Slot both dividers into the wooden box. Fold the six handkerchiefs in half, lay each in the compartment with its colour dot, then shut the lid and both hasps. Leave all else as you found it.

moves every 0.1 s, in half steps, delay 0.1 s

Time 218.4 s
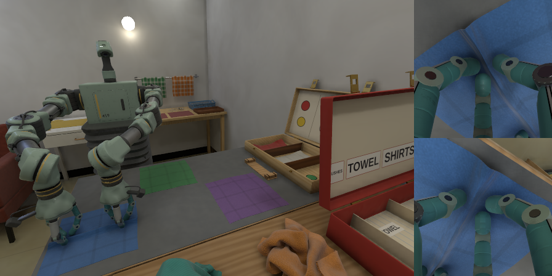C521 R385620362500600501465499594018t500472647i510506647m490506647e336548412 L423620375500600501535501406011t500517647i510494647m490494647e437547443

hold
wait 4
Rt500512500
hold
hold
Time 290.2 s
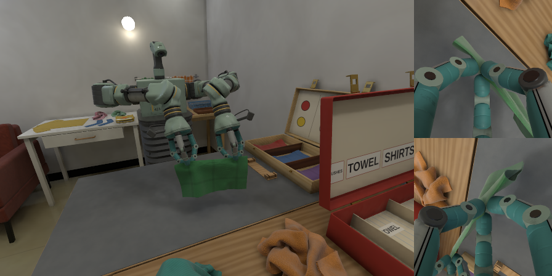C521 R482573385527587458499544590006t500494645i510507647m489508647e401524439 L522573391524587458503456410005t500506645i510493647m490493647e523519485

R522494475495502496500 L525494472
R514494483497502497500 L516494482
L508494494499500498500
L502496501
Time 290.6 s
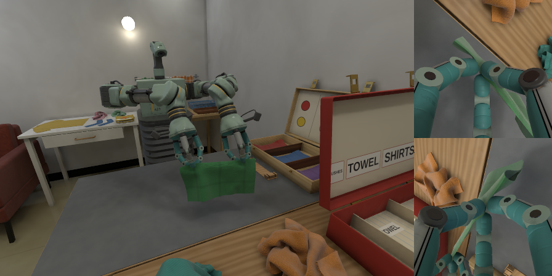C521 R485573381528585456501546589006t500494646i510507647m489508648e405525440 L526573386525586455501454411005t500506645i510492647m490493647e520521484

hold
hold
hold
B500501500
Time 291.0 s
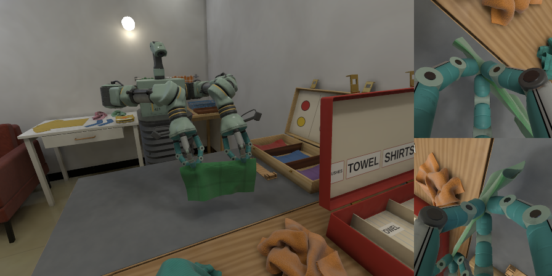C521 R485573381528585456501546589006t500494645i510507647m489508648e406525441 L526573386526586455501454411005t500506645i510492647m490493647e520521483

B501506502
B502516506
R503498505 B504528511
B506539516
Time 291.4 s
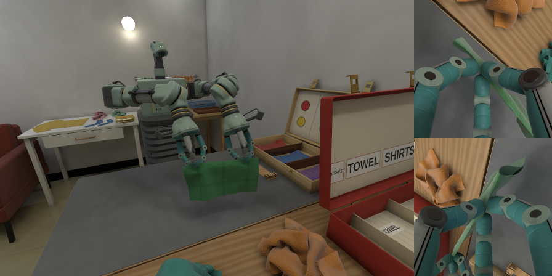C521 R490573382529585456501546589006t500494645i510507647m489508648e409525441 L530573388527586456501454411005t500506645i510492647m490493647e523521485

B507549520
B507557523
B508563525
B509567527
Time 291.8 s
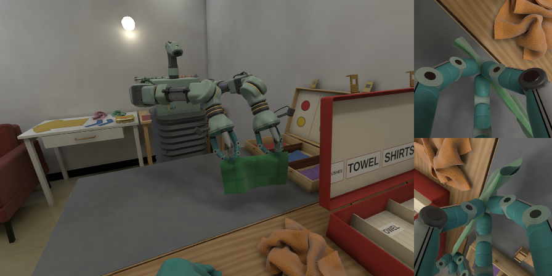C521 R526573393532585458494546589006t500494645i510507647m489508648e443525446 L566573401529586458508454412005t500506645i510492647m490493647e552521498

B509569528
B509569528
B508567528
B508564526
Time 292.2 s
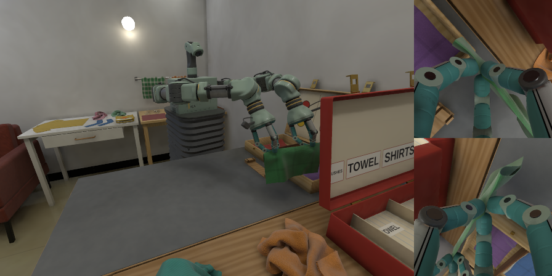C521 R566573408535585460487546588006t500494645i510507647m489508648e478525454 L605573419532586460515454413005t500506645i510492647m490493647e584521514

B508559524
B507551521
B505541517
B504531512
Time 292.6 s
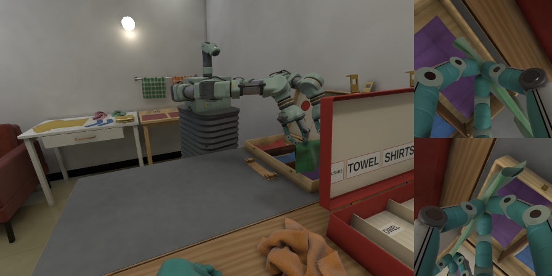C521 R597573422537585462482546587006t500494645i510507647m489508648e505525463 L635573436534586462520454414005t500506645i510492647m490493647e607521529

B503520508
B502509504
hold
hold
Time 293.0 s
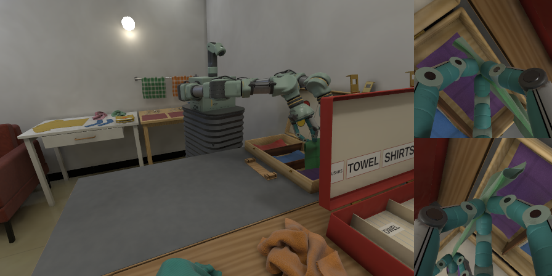C521 R603573426538585463481546587006t500494645i510507647m489508648e511525465 L641573440535586462521454414005t500506645i510492647m490493647e612521533

hold
hold
L502498507
hold
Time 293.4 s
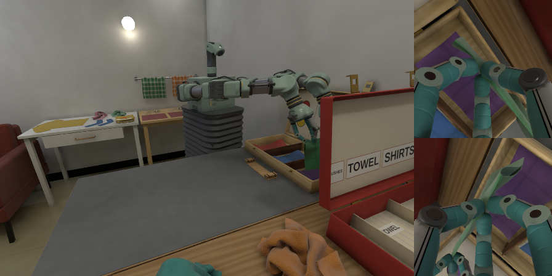C521 R603573425538585463481546587006t500494645i510507647m489508648e512525465 L641573440535586462521454414005t500506645i510492647m490493647e613521533

hold
hold
hold
hold
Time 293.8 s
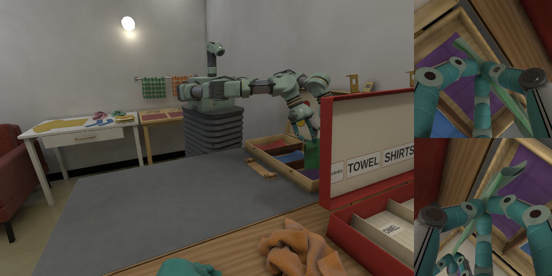C521 R603573425538585463481546587006t500494645i510507647m489508648e512525465 L641573440535586462521454414005t500506645i510492647m490493647e613521533

hold
hold
hold
hold
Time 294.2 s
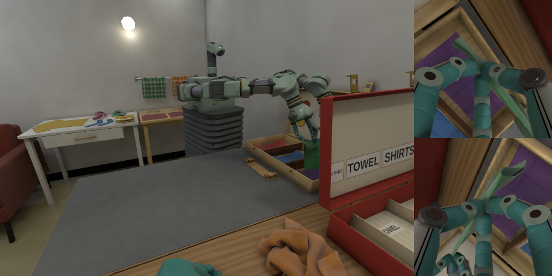C521 R603573425538585463481546587006t500494645i510507647m489508648e512525465 L641573440535586462521454414005t500506645i510492647m490493647e613521533

hold
R501498498498500499500 L500498500498500499500
R504498493495502496500 L504498493494502498500
R510498482491502495500 L509498484491502495500
R512498474487504494500 L514498475488504492500
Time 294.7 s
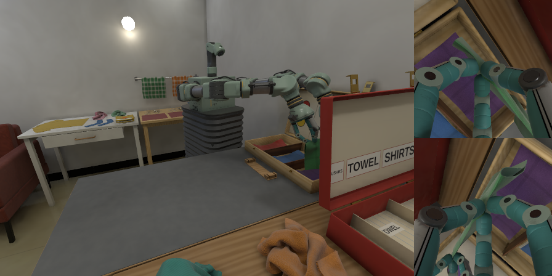C521 R603573425538585462481547586006t500494645i510507647m489508648e512525465 L641573439535585462521453414005t500506645i510492647m490493647e612522533

R516498467483506493500 L518498470484504491500
R519498466480506490500 L523498467480506490500
R521500467478506489500 L522498469478506489500
R521500471478506489500 L521500471476506489500
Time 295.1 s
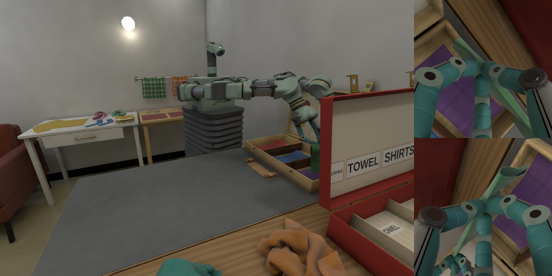C521 R607573418541578453486556582006t500494645i510507647m489508648e515528467 L645573432538579452515443419005t500506645i510492647m490493647e611526531

R519500472478508489500 L520500477476506489500
R518498476479508487500 L519500479478506489500
R517502480479506487500 L518502482480506490500
R515506484480506490500 L517504484480506490500
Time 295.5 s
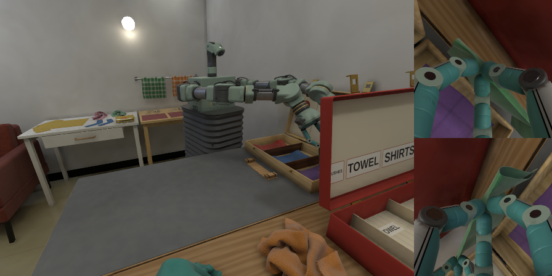C521 R611573413543570443493565575006t500494645i510507647m489508648e517530468 L648573428541571442510434426005t500506645i510492647m490493647e613528532

R512518487483504493500 L516516490484504491500
R512528493487504494500 L514530494487504494500
R509536499 L511538499
R504538501 L505540504
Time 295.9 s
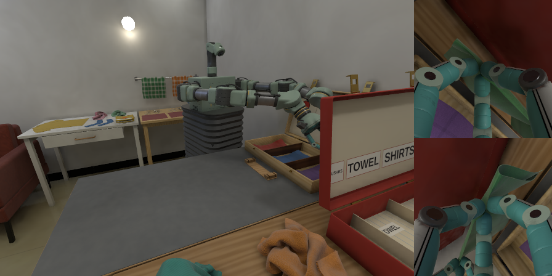C521 R614576410544562435498573568006t500494645i510507647m489508648e520534470 L652576424542563434504426432005t500506645i510492647m490493647e615533533

R498534506502500501500 L500534508500498500500
R495530509 L495530511502498501500
R495522509 L495520511
R493516508502498501500 L495514509502500501500
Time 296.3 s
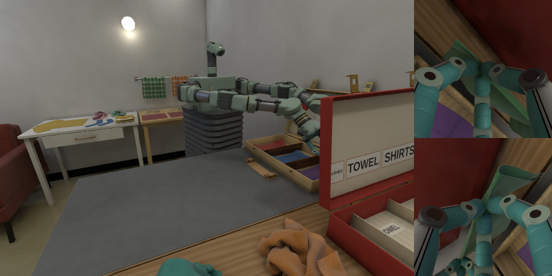C521 R615583411544562435499573568006t500494645i510507647m489508648e521539471 L653583425542562434504426433005t500506645i510492647m490493647e615538533

R494508506 L496508507502500501500
hold
hold
L496496505
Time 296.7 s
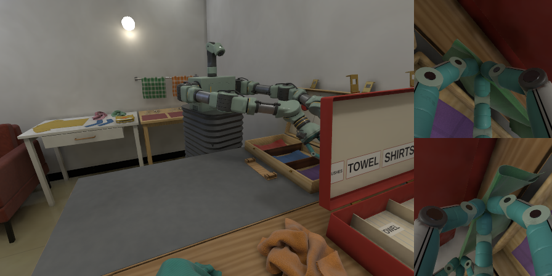C521 R615585411545562436498573569006t500494645i510507647m489508648e521540471 L653585425542563435504427432005t500506645i510492647m490493647e615539533

hold
hold
hold
hold
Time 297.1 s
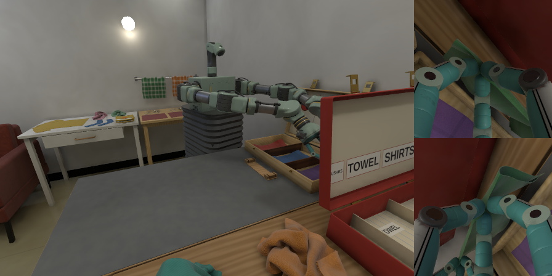C521 R615585411545562436498573569006t500494645i510507647m489508648e521540471 L653585425542563435504427432005t500506645i510492647m490493647e615539533

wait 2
R494500505502500501500 L495500509502500501500
R493504508504500501500 L495502511504498501500
R491510516508498502500 L493508517508498502500
R489514522510496503500 L489514522510496503500
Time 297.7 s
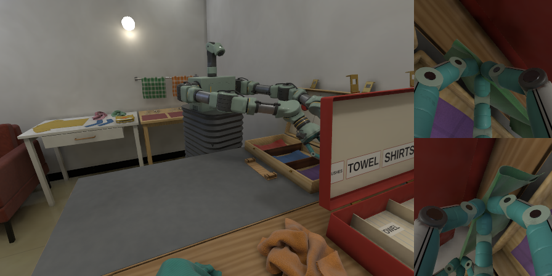C521 R615586412544563436498572569006t500494645i510507647m489508648e521540471 L652586426542564435505427432005t500506645i510492647m490493647e615539533

R486518525513496506500 L487520527513496504500
R485522529515496507500 L486522531515496505500
R484522531517496507500 L484522533517496507500
R484522533519494506500 L485522535519494508500
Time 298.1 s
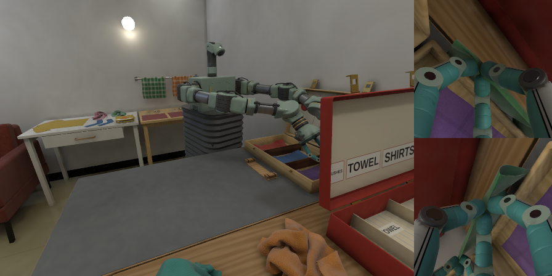C521 R613590416544569443494566575006t500494645i510507647m489508648e519540469 L651590430542570442508433426005t500506645i510492647m490493647e616538534

R484522533519494506500 L483522535520494508500
R481522534521492506500 L485520535521494506500
R481522534519492508500 L483520535521494506500
R483520535519494508500 L485520535519494506500
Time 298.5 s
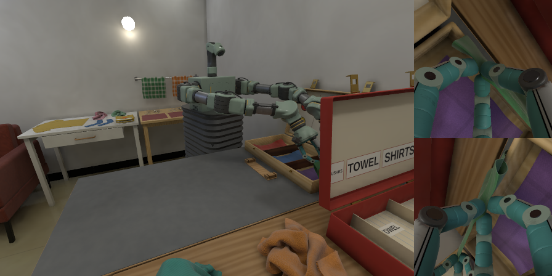C521 R611594421543576451489558581006t500494645i510507647m489508648e517541468 L649594435540577451513442420005t500506645i510492647m490493647e616537534

R484520533519494508500 L485520535519494508500
R486520533519494506500 L485520535519496508500
R484522533519494508500 L485520535519496508500
R484522533519494508500 L485522535519496506500
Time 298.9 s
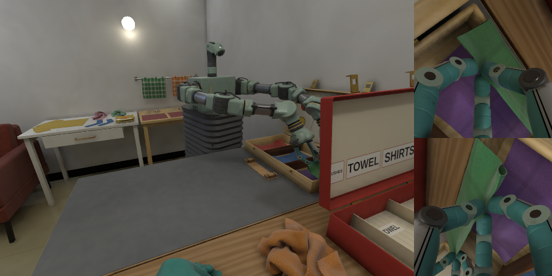C521 R609598427541583462484548586006t500494645i510507647m489508648e516542467 L647598441538584461518452414005t500506645i510492647m490493647e615537534

R484522533518494510500 L485522535517494507500
R486522533516494509500 L488524534518494510500
R486524533516494509500 L488524534517494512500
R486524531515496511500 L488526532517496512500
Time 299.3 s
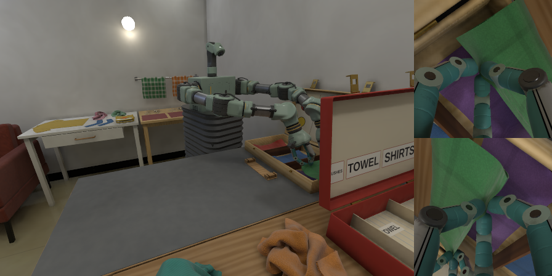C521 R607603433538589473478537590006t500494645i510507647m489508648e516543468 L644603447535590472524463410005t500506645i510492647m490493647e614537532

R486526531515496513500 L486524533515496511500
R486524531514496515500 L486524533514496510500
R487522529512496514500 L488522532511496512500
R487518527511496512500 L489518528511498512500
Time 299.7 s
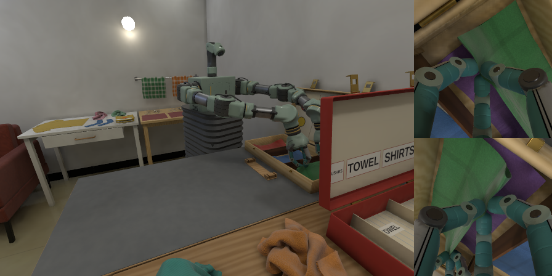C521 R605608438532593481473528592006t500494645i510507647m489508647e518544469 L643608452530593481527472408005t500506645i510492647m490493647e613539532

R489512522508498509500 L491514522508498509500
R489508515505498506500 L490508518506498506500
hold
hold
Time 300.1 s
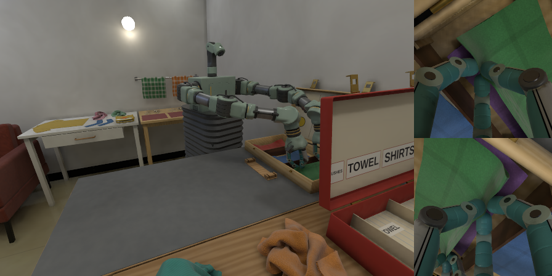C521 R603611441527595487470521593006t500494645i510507647m489508647e520545471 L641611455525596486530479407005t500506645i510492647m490493647e613540532

hold
hold
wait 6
Lt500512501
Lt500509499
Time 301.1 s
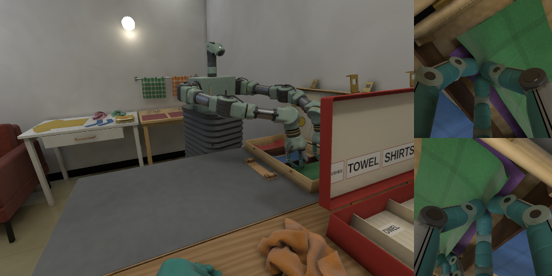C521 R603611442527596487470521593005t500494645i510507647m489508647e520545471 L641611456524596487531480407006t500508645i511493647m489493647e613540532

Lt500510499
Lt500514501
Lt500516502
Lt500517502
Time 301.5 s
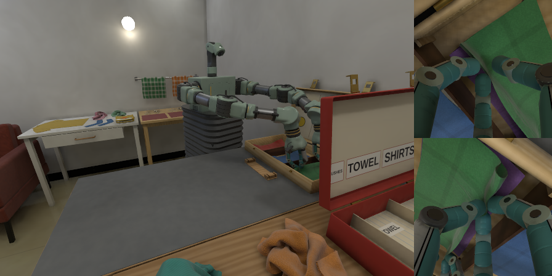C521 R603611442527596487470521593004t500495645i510507647m489507647e520545471 L641611456524596487531480407015t500522646i510494647m490494647e613540532

Lt500514501
Lt500509500
hold
hold
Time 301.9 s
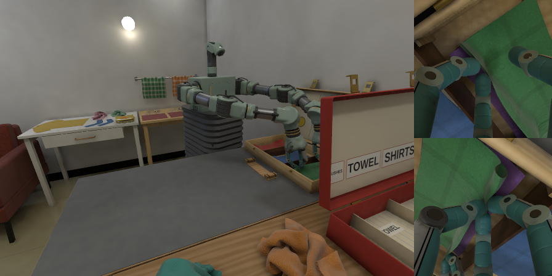C521 R603611442527596487470521593004t500495645i510507647m489507647e520545471 L641611456524596487531480407026t500539647i510494647m490494647e613540532

hold
Rt500489502
Rt500491499
R497498503t500490499
Rt500488500
Rt500484502
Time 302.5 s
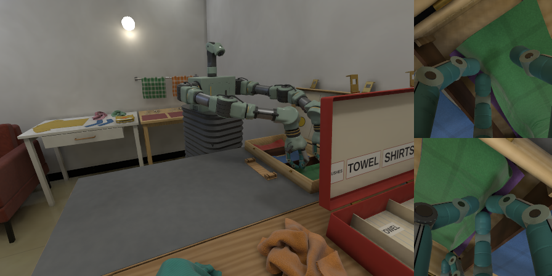C521 R603611442527596487470521593010t500486645i511506647m489506647e520545471 L641611456524596487531480407026t500539647i510494647m490494647e613540532

Rt500483502
Rt500484501
hold
hold
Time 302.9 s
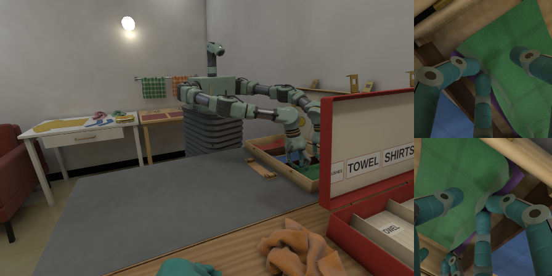C521 R603611442527596487470521593024t500464647i511506647m489506647e520545471 L641611456524596487531480407026t500539647i510494647m490494647e613540532

hold
hold
R497490503 L497492503
R497484503 L497486503
R495472503 L497474503
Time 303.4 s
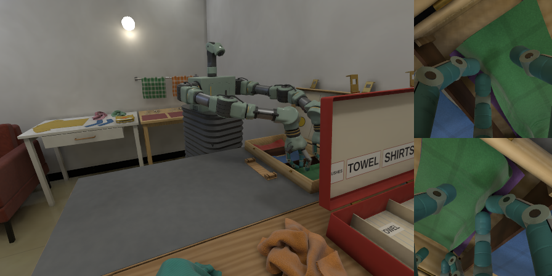C521 R603611442527596487470521593026t500461647i511506647m489506647e520545471 L641611456524596487531480407026t500539647i510494647m490494647e613540532

R496464501 L496464505
R496454501 L498454506
R495448503 L496446505
R491444503501500504500 L493444504499500502500
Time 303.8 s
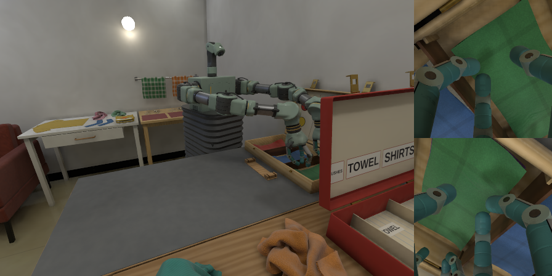C521 R603605442527596487470521593026t500461647i511506647m489506647e520542470 L641605456524596487531480407026t500539647i510494647m490494647e614537533

R484446504500500506500 L486446506500500506500
R478448504499500510500 L477448506500500508500
R469452505499500510500 L470452508501500509500
R465456506501500511500 L464454508501500511500
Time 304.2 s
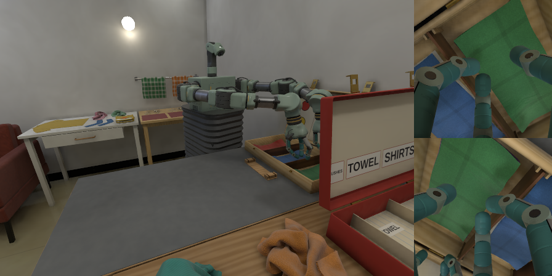C521 R600595442522597487469520593026t500461647i511506647m489506647e519534469 L638596456520597487531481407026t500539647i510494647m490494647e616530534

R460460509503500511500 L460460509503500511500
R462466509505498512500 L460464507503498511500
R462470507503498511500 L462470507503498509500
R471478506503498509500 L469478507502500507500
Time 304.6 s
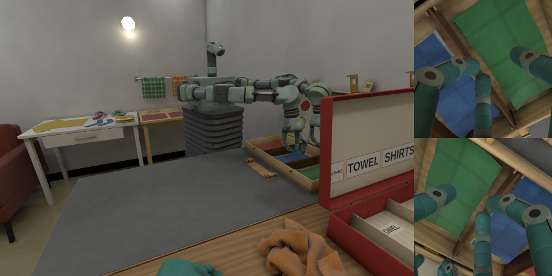C521 R595590443517598489467516593026t500461647i511506647m489506647e516530467 L633590457515598488533484407026t500539647i510494647m490494647e616527535

R475484505 L477484508503500505500
hold
hold
L497496503499500502500
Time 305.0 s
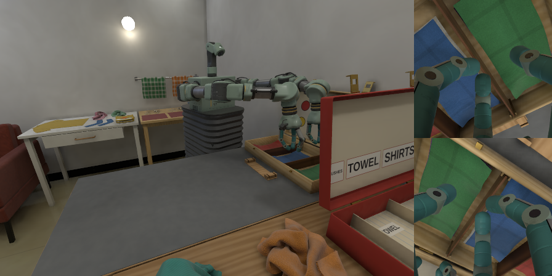C521 R591588444513599490466514593026t500461647i511506647m489506647e514527466 L629588458512599490534486407026t500539647i510494647m490494647e615525535

hold
hold
L497498503
hold
hold
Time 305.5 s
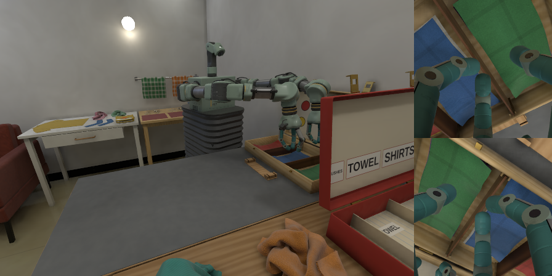C521 R591588444513599490466514593026t500461647i511506647m489506647e514527466 L629588458511599489534486407026t500539647i510494647m490494647e616525535

L497500503
hold
hold
hold
B500499499
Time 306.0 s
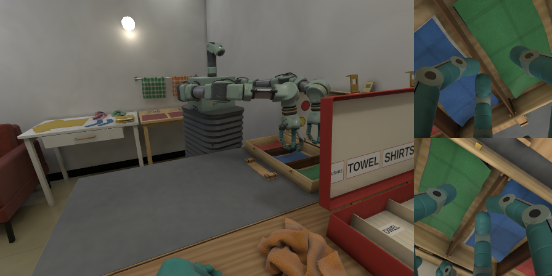C521 R591588444513599490466514593026t500461647i511506647m489506647e514527466 L629588458511599489534486407026t500539647i510494647m490494647e616525535

B499495490
B497486473
B495477454
B493470442
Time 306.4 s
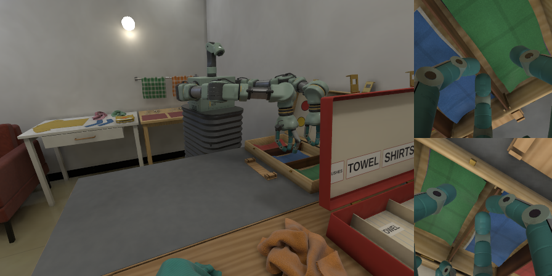C521 R579588437512599489473514595026t500461647i511506647m489506647e502527464 L617589448510599488527486405026t500539647i510494647m490494647e608525526

B492469439
B493471445
B495478458
B498488477
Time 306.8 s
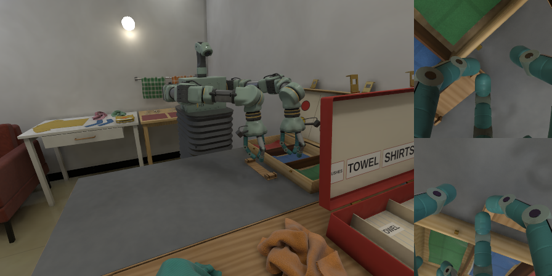C521 R544588423512599488487514598026t500461647i511506647m489506647e478527462 L584588429509599488513486402026t500539647i510494647m490494647e591525510

hold
hold
hold
hold
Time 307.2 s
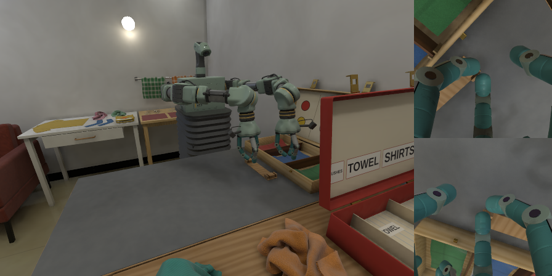C521 R541588422510599487489514598026t500461647i511506647m489506647e471527462 L582589427508599487511486402026t500539647i510494647m490494647e585525505

hold
hold
hold
hold
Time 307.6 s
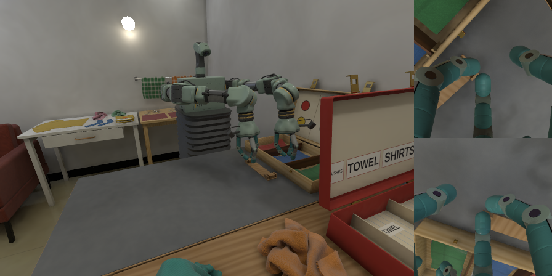C521 R540588422511599487489514598026t500461647i511506647m489506647e470527462 L580588427508599487511486402026t500539647i510494647m490494647e585525505

hold
hold
hold
R492496506 L501490509500502500500t500494500i505498500m495497500
R485494508 L510480516502506499500t500496500i520489500m480488500
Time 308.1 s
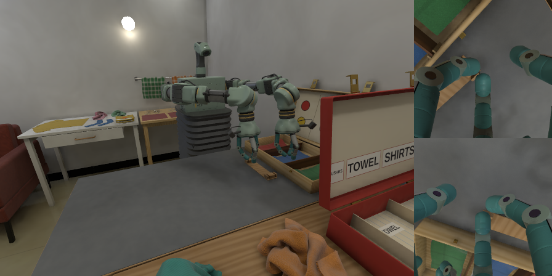C521 R540588422511599487489514598026t500461647i511506647m489506647e471527462 L580588427508599487511486402026t500539647i510494647m490494647e585525505

R474490511502498501500 L521464525503512497500t500497500
R466486517501496502500 L532450533505516497500
R454484519501496502500 L540438541506522495500
R449482524501496502500 L546432548507524496500
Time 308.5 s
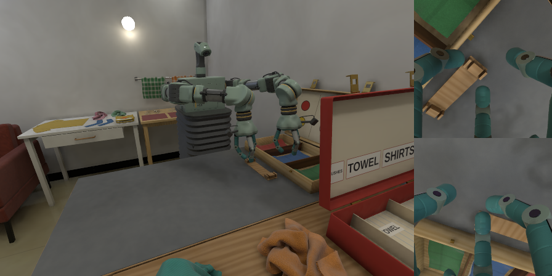C521 R536587424510599488488513598026t500461647i511506647m489506647e464525460 L584583431509599488504488401052t500535647i529483647m471483647e590519509

R443482522503496503500 L551428553508526494500m499500500
R442482524503494503500 L553428554509526497500
R440484524503494503500 L554430554509526497500
R440484525 L554432554509526497500
